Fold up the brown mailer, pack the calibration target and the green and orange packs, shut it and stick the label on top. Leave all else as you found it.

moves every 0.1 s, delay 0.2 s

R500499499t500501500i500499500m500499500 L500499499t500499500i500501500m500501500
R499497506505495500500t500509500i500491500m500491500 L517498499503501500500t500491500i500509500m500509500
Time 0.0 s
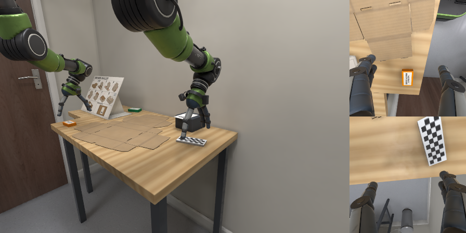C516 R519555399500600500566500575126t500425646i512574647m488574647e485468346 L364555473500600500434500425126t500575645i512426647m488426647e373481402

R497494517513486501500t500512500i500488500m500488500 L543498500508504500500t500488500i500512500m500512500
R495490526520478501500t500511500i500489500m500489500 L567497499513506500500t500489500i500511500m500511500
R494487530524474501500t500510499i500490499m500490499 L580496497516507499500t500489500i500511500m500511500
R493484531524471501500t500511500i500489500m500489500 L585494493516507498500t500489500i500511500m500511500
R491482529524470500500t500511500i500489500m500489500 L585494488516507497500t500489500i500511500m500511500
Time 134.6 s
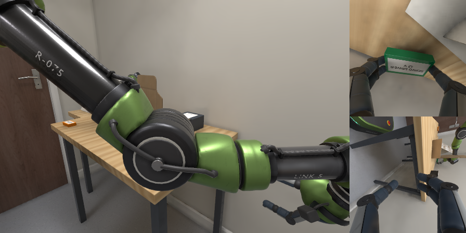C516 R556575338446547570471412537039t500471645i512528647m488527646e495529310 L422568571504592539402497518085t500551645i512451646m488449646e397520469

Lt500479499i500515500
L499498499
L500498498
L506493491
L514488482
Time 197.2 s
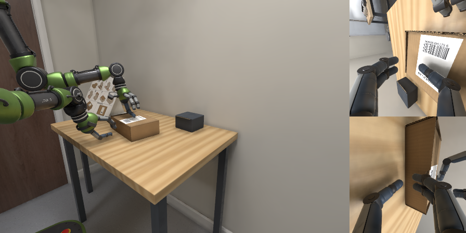C516 R423569436553553566532415542019t500481646i512518647m488517647e395511319 L450549453556560443465580549038t500529645i512474646m488474646e348510437

R541463454500478500500t500483500i500517500m500517500 L486506493496496505500m500499500
R545462454500476500500 L489506495
R546461455500475500500 L493505498498498502500
R546461455501475499500 L496503499i500499500
R547462455501475499500
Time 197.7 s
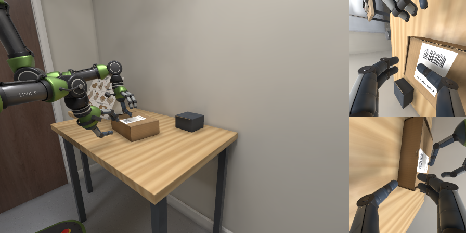C516 R434558421536554576523416549046t500468646i512531647m488531647e382507309 L446549451556560443458580544038t500529646i512473647m488473647e346511436

R547462455501475499500
R547462455500475499500
R536470465500480500500
R522482478
hold
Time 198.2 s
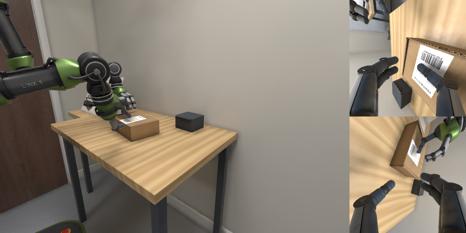C516 R452543404508553584505415553053t500464646i512535647m488534647e372509327 L445550451556560443457580542039t500529646i512472647m488473647e346511436

hold
hold
hold
hold
hold
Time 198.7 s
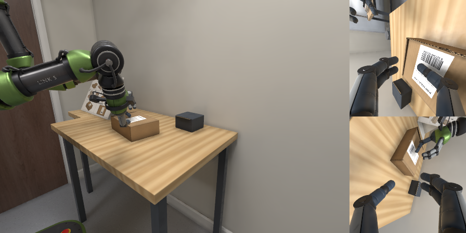C516 R458538398499553585500415553053t500464646i512535647m488534647e378511333 L445550451556560443457580542039t500529646i512472647m488473647e345511436

R499499499
R497498498
L499499500
hold
hold
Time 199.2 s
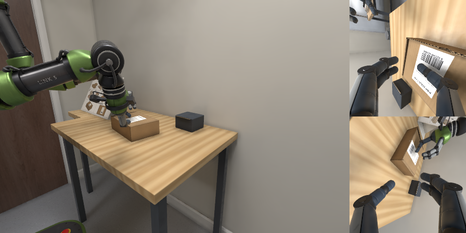C516 R458538398499553585500415553053t500464646i512535647m488534647e378511333 L445550451556560443457580542039t500529646i512472647m488473647e345511436

hold
L497512499
L495521497
L494522497
L496511498501500499500
L498497499t500502500
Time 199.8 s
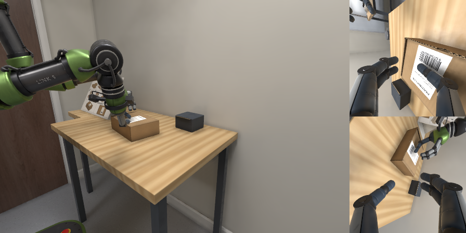C516 R457538398499553585500415553053t500464646i512535647m488534647e378511333 L445554451556560443457580542039t500529646i512472647m488473647e344511435

L497487498
L492486493t500506501
L486492489t500502500
R499499499 L486505488
L490513492t500499500
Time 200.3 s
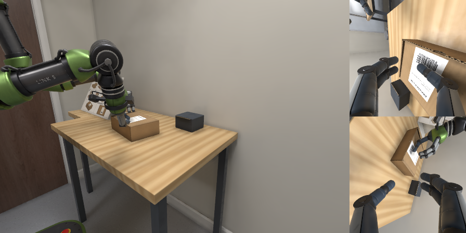C516 R457538398499553585500415553053t500464646i512535647m488534647e378511333 L443552450556560443458580543040t500529646i512472647m488473647e342512434

L496513496
L498507499
L499496500
L501487498t500504501
L507486490t500505501
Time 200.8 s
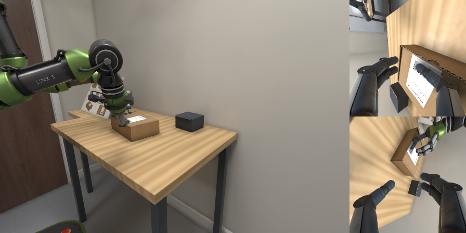C516 R457538398499553585500415553053t500464646i512535647m488534647e378511333 L440555447556560443458580543036t500526645i512472647m488473647e339512432

L512492483t500502500
L511504484
L507513490t500499500
L502513496
L500507499
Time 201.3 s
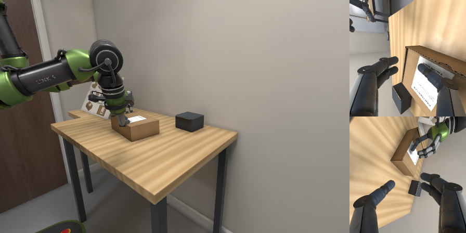C516 R457538398499553585500415553053t500464646i512535647m488534647e378511333 L443553443556560443458580543040t500530646i512472647m488473647e341512432

L499496499
L501487501t500504501
L510487508t500504501
L519492516t500502500
L519504515
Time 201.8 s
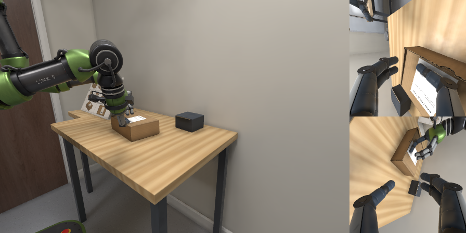C516 R457538398499553585500415553053t500464646i512535647m488534647e378511333 L444553443556560443458580543039t500528646i512472647m488473647e342512433

L512513510t500500499
L504513504t500499500
L500507501500500500500
L499495500t500503501
L502487501t500505501
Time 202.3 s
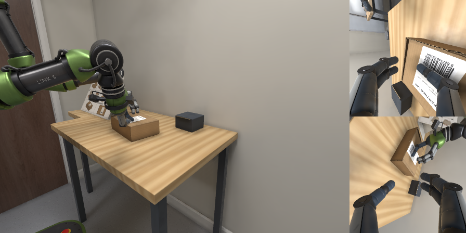C516 R457538398499553585500415553053t500464646i512535647m488534647e378511333 L449555448556560443458580543035t500525644i512472647m488473647e347511435

L511486509t500506501
L520492516t500502500
L519504516
L512513510t500499500
L504513504
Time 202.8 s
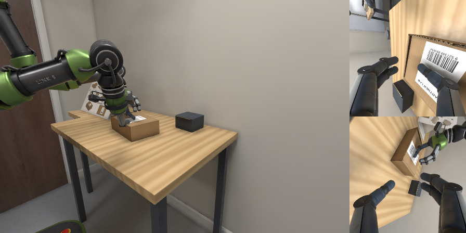C516 R457538398499553585500415553053t500464646i512535647m488534647e378511333 L453552451556560443458580543040t500530645i512472647m488473647e352509438

L500507501
L499496500
L501488501t500506501
L511487508t500506501
L519492516t500503501
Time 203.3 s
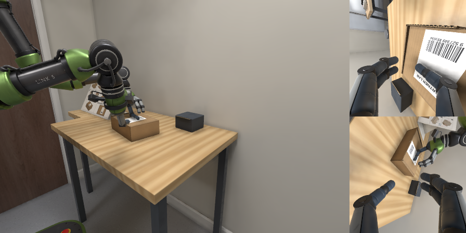C516 R457538398499553585500415553053t500464646i512535647m488534647e378511333 L455554452556560443458580543036t500526645i512472647m488473647e354509439

L518504515t500500501
L511513510t500499500
L504513503
hold
hold
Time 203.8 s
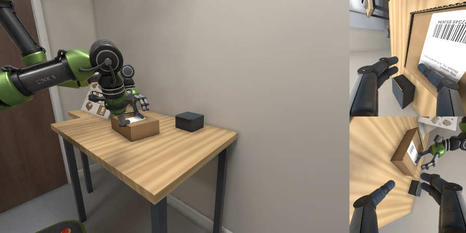C516 R457538398499553585500415553053t500464646i512535647m488534647e378511333 L461554457556560443458580543037t500526645i512472647m488473647e360506442

L500504499t500507501
Lt500508502
Lt500510502
Lt500512503
Lt500513503
L500501499t500514503
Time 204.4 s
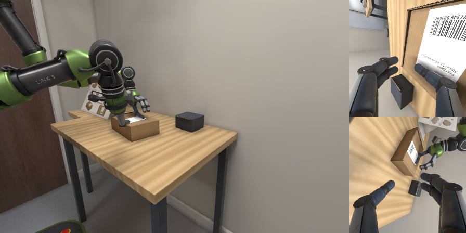C516 R457538398499553585500415553053t500464646i512535647m488534647e378511333 L460555457556560443458580543033t500523644i512472647m488473647e360506443

L500494499t500515503
L497487502t500516503
L485488516t500515502
L473494531t500511501
L473505530
L481514519t500503500
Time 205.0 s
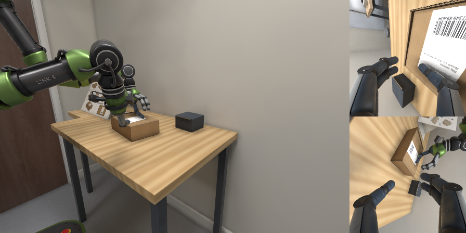C516 R458538398499553585500415553053t500464646i512535647m488534647e378511333 L459552459556560443458580543046t500535647i512472647m488473647e358507443

L490515507t500502500
L495511502t500504500
L497499500t500508501
L496490498
L487489491t500511502
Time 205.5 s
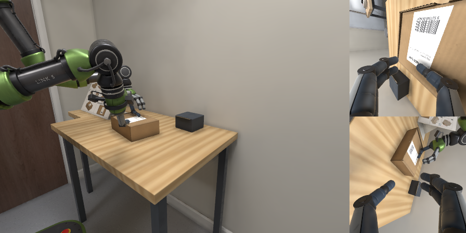C516 R457538398499553585500415553053t500464646i512535647m488534647e378511333 L454554466556560443458580543036t500526645i512472647m488473647e357507444

L478494483t500508501
L479505483
L486513488t500499500
L493514495t500498500
L497509498t500500501
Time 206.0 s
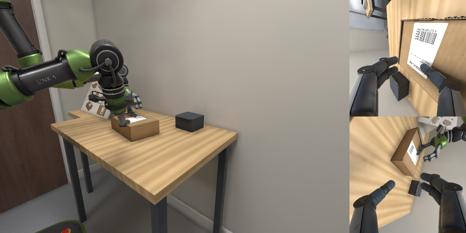C516 R457538398499553585500415553053t500464646i512535647m488534647e378511333 L449553462556560443458580543044t500534646i512472647m488473647e351509440

L499498498
L498489496
L489488488t500507501
L479493482
L479505483t500499499
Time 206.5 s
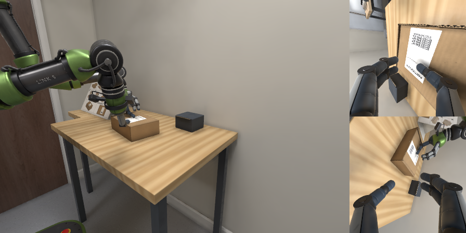C516 R457538398499553585500415553053t500464646i512535647m488534647e378511333 L447553461556561443458580543041t500530646i512472647m488473647e350510440

L486513489t500497499
L494513496
L498508499t500498500
L499496499
L498487497t500504501
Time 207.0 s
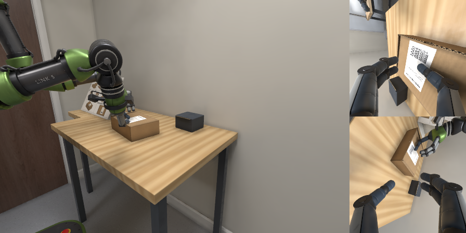C516 R457538398499553585500415553053t500464646i512535647m488534647e378511333 L442555457556560443458580543036t500526644i512472647m488473647e344511436

L489487489t500505501
L479492483
L479504484t500501500
L486513490
L494513496t500499500
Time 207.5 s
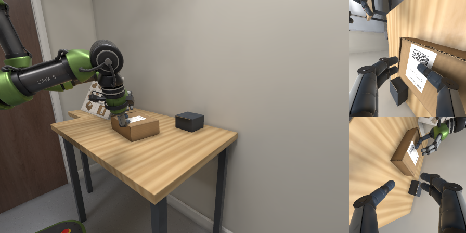C516 R457538398499553585500415553053t500464646i512535647m488534647e378511333 L439552453556560443458580543040t500530645i512472647m488473647e340512433

L499508499
L499496499
L500487499t500504501
L500485499
hold
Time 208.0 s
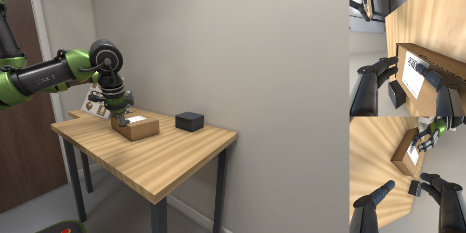C516 R457538398499553585500415553053t500464646i512535647m488534647e378511333 L436555452556560443458580543037t500527645i512472647m488473647e338512432

L499495499
Lt500499500
hold
hold
Rt500492500i500508500m500508500 L490483506500499500500t500508500i500492500m500491500
Rt500490500i500510500m500510500 L478469513500497499500t500517500i500483500m500483500
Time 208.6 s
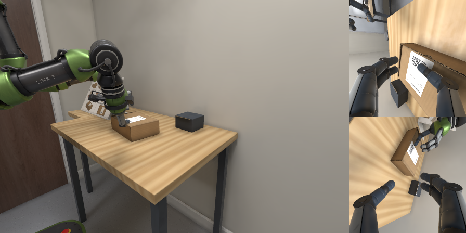C516 R457538398499553585500415553053t500464646i512535647m488534647e378511333 L436551452556560443458580543039t500529646i512472647m488473647e338512432

L461467525499490498500
L446476535499482498500
L435485542498477497500
L430490545498474497500
L429493546498473497500
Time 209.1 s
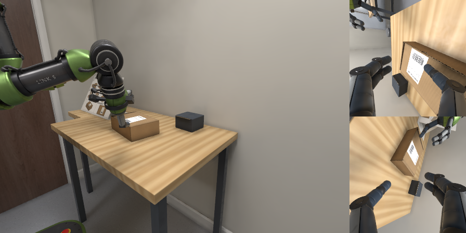C516 R457538398499553585500415553072t500455646i512544647m488544647e378511333 L425542460563559450454581537071t500545646i512456647m488457647e329513427

L429494547498472497500
L429494547498472497500
L432494544499473497500
L450496532499480498500
L471498518
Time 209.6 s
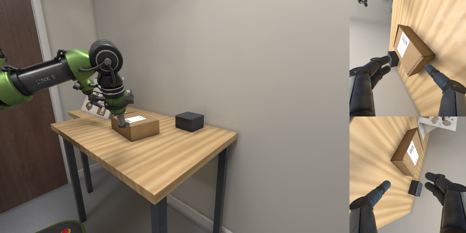C516 R457538398499553585500415553073t500454646i512544647m488544647e378511333 L397539478580554475448584516072t500545646i512456647m488456647e323512414

hold
hold
hold
hold
hold
